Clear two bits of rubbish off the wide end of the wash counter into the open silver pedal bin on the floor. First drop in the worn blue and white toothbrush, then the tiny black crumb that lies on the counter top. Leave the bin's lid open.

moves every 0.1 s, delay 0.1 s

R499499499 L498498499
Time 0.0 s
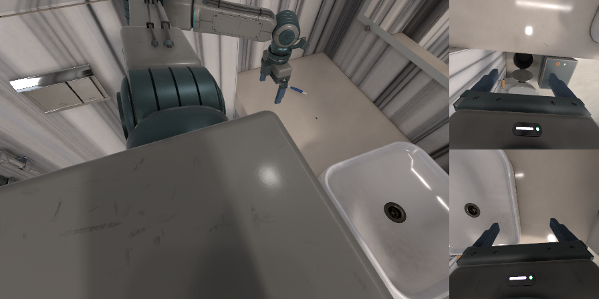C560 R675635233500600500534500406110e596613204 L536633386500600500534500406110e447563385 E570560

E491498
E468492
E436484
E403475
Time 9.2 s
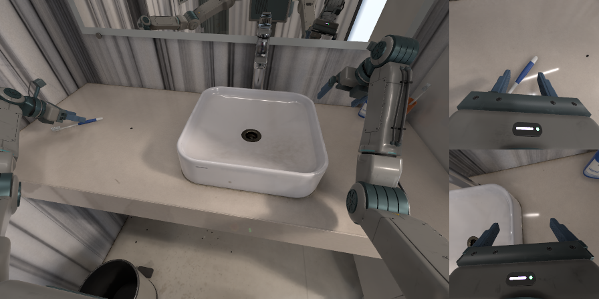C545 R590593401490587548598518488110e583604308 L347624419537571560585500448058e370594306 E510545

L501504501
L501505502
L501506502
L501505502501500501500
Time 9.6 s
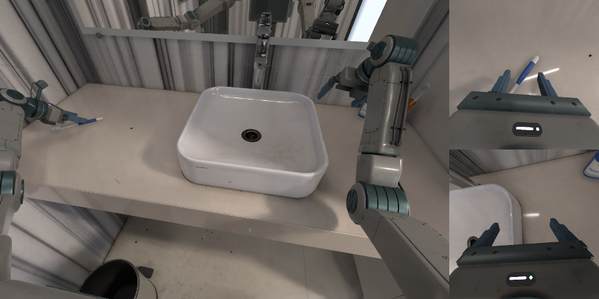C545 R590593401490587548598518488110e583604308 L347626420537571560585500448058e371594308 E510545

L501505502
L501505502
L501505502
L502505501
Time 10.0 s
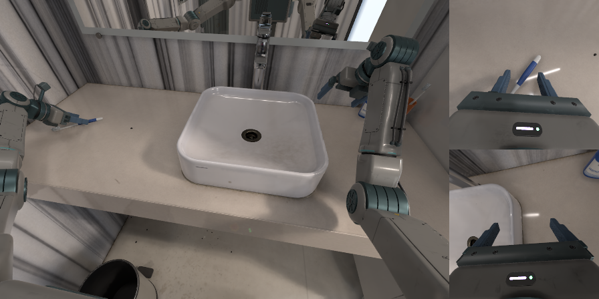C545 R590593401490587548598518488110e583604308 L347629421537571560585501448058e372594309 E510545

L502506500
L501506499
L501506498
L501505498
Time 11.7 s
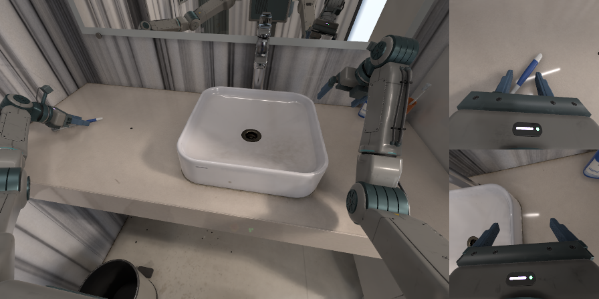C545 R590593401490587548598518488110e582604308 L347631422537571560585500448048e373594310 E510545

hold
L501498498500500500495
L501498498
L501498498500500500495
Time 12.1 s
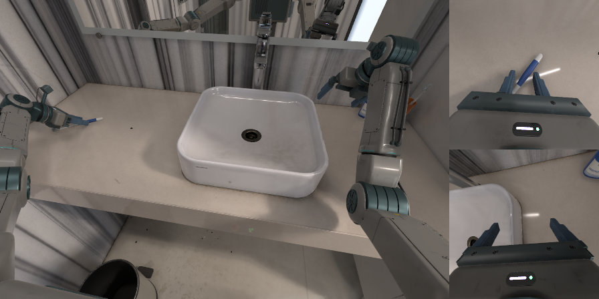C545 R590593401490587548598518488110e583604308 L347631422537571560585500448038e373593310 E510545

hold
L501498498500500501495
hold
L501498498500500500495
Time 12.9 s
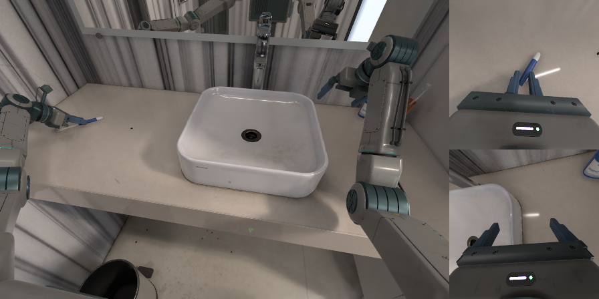C545 R590593401490587548598518488110e582604308 L347631422537571560585500447019e373593310 E510545

hold
L501502499500500500495
hold
L501503499500500500495
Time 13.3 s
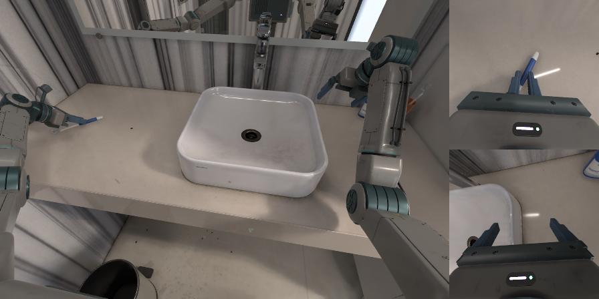C545 R590593401490587548598518488110e582604308 L347630422537570561585500447014e373593311 E510545

hold
L504503501
L506503502
L509503504
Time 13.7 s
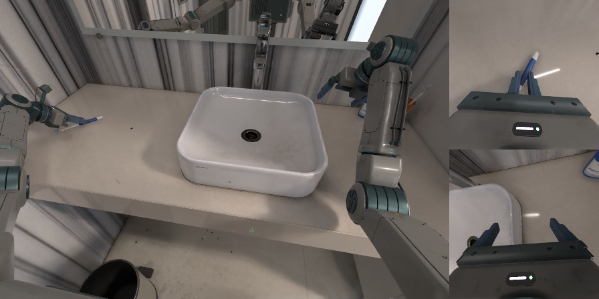C545 R590593401490587548598518488110e582604308 L347630422538570561585501447014e373593311 E510545

L511504505
L512505506499500500505
L512505506
L510502504
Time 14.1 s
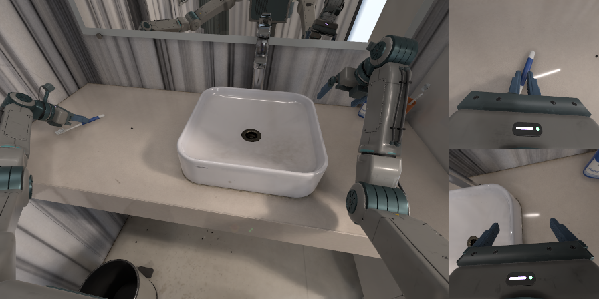C545 R590593401490587548598518488110e582604308 L349630424537570561585501447013e374594311 E510545

L507498502499500500505
R500499500 L505491501
L504484500499500500505
L503478500500500500505
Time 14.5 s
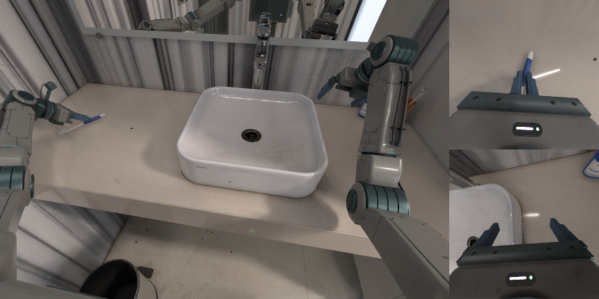C545 R590593401490587548598518488110e582604308 L351629424537571560585500447006e374594311 E510545

L502475498500500500505
R501498497 L501481498501500500505
L501490498500500500505
L501496499500500500490
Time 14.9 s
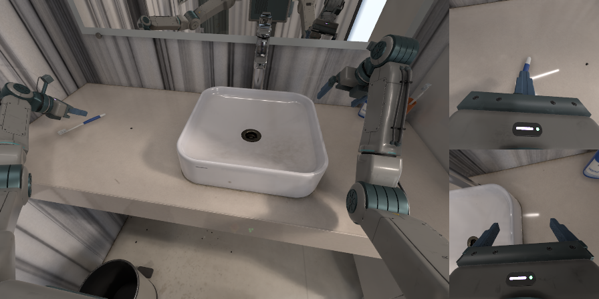C545 R590593401490587548598518488110e582604308 L351623424537571560585500448000e373593311 E510545

L501498499
L501498499500500500540
L501498498500500500540
L501497498500500500540
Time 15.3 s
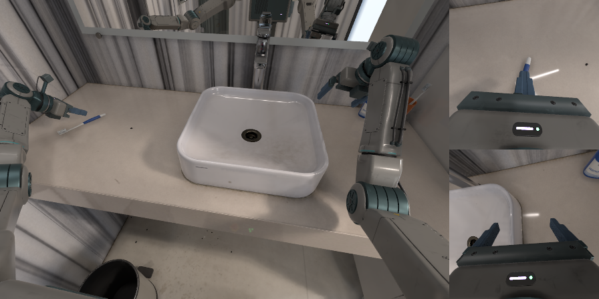C545 R590593401490587548598518488110e583604307 L351622424537571560585500448000e374592311 E510545

L501498498500500500540
R500499499 L501498498500500500535
hold
hold
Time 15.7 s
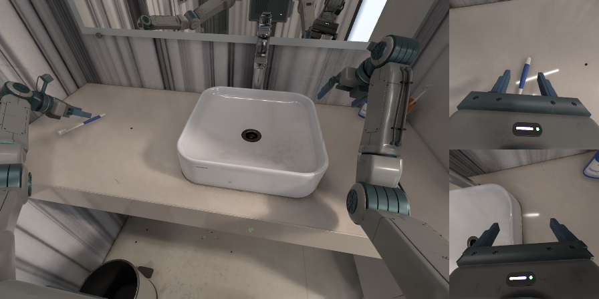C545 R590593401490587548598518488110e583604308 L351622424537571560585500447058e374592311 E510545

hold
L501498499
L501501499
L501503499
L501505499
L501506499
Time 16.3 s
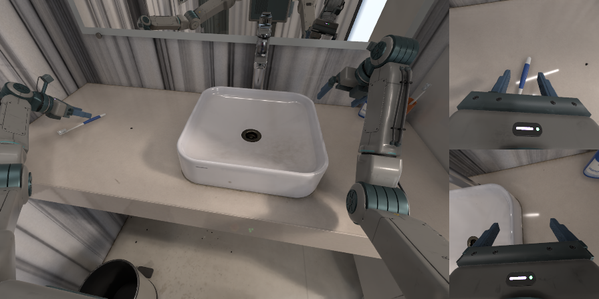C545 R590593401490587548598518488110e582604308 L351623424537571560585500447058e374592311 E510545

L501506499
L501505499
L501505499
L501505499
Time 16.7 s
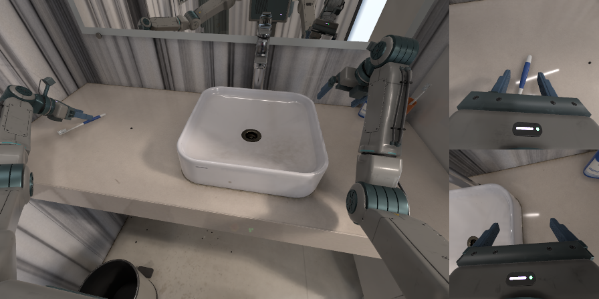C545 R590593401490587548598518488110e582604308 L351626424537571560585500447058e374593312 E510545

L502506499
L502506499
L502506499
L501505499
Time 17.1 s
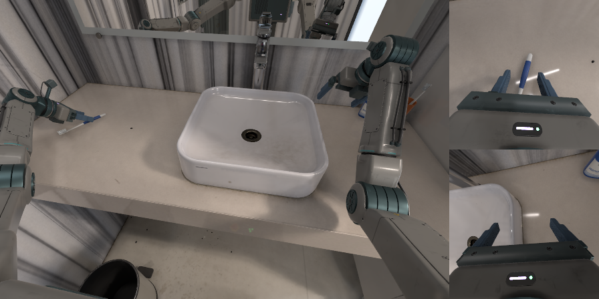C545 R590593401490587548598518488110e582604308 L352628425537571560585500447058e375593312 E510545

L501505499
L501505498
L501506498
L501506498
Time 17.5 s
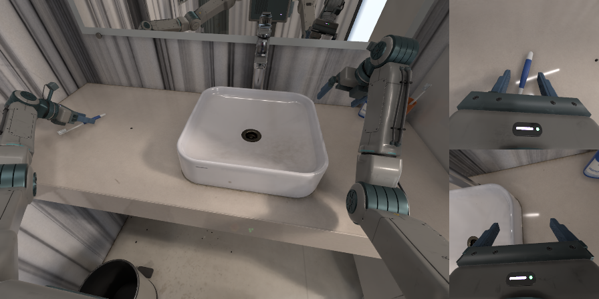C545 R590593401490587548598518488110e582604308 L352630425537571560585500447058e375593312 E510545

L501506499
L501498499
hold
hold
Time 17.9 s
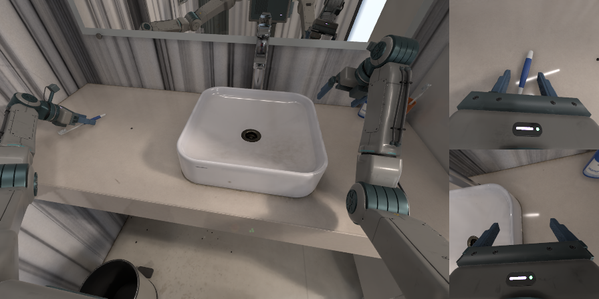C545 R590593401490587548598518488110e582604308 L351631425537570560585500448057e375594313 E510545

hold
hold
hold
L501498498501500500495
hold
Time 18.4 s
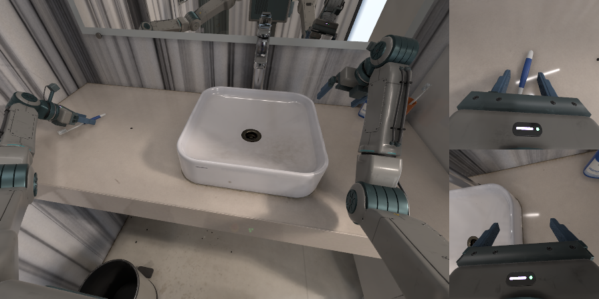C545 R590593401490587548598518488110e582604308 L352631425537571560585500448058e375594312 E510545

hold
hold
hold
L500498499500500501495
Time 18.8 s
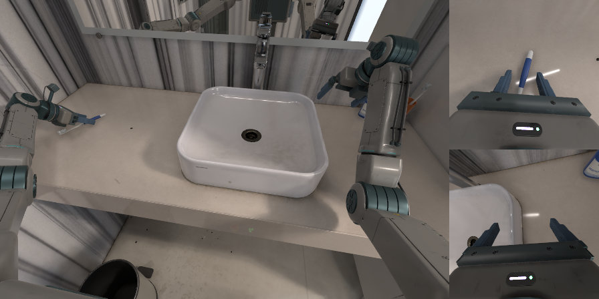C545 R590593401490587548598518488110e582604308 L352631425537570561585500447053e375594312 E510545

hold
L501498499500500500495
L501498499500500500500
L501498499500500500495
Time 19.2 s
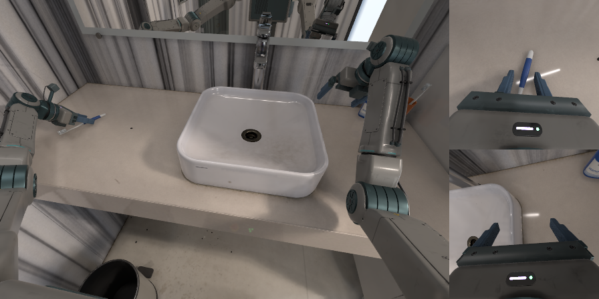C545 R590593401490587548598518488110e582604308 L351631425537571560585500447043e375594312 E510545

hold
L501498498500500500495
hold
L501498498500500500495
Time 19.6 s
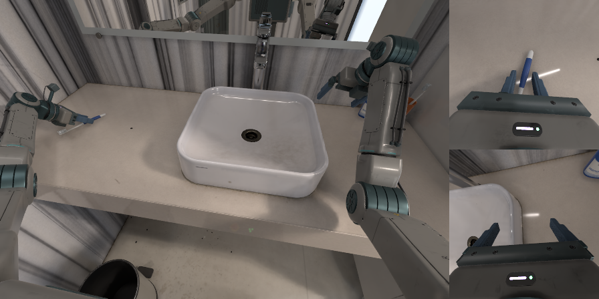C545 R590593401490587548598518488110e582604308 L351631425537571560585500447033e375594312 E510545

hold
L501498499500500500495
hold
L501498499500500500495
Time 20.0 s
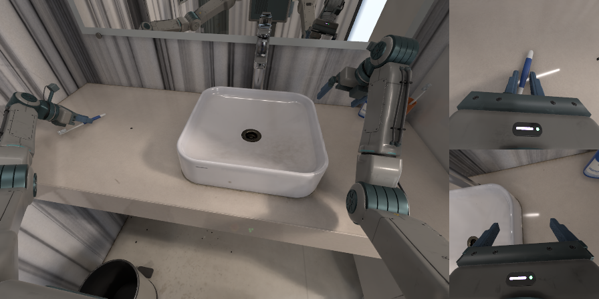C545 R590593401490587548598518488110e582604308 L351631425537571560585500447023e375594312 E510545

hold
L501498498500500500495
hold
L501498498500500500496
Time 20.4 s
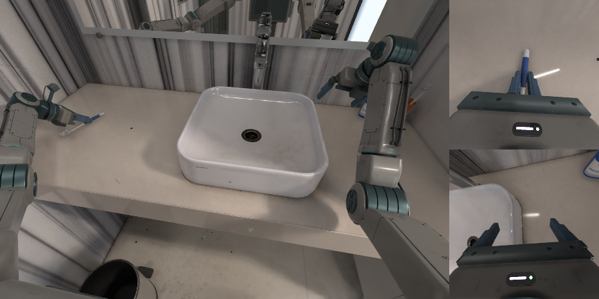C545 R590593401490587548598518488110e582604308 L351631425537571560585500447014e375594312 E510545

hold
L501498499500500501496
hold
L503498500501500500505
L505498501
L507499502
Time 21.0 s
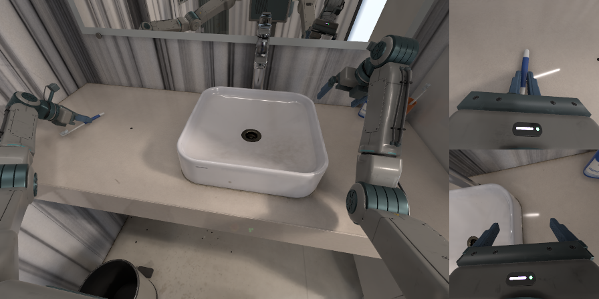C545 R590593401490587548598518488110e582604308 L352631425537571560585500447013e375594312 E510545

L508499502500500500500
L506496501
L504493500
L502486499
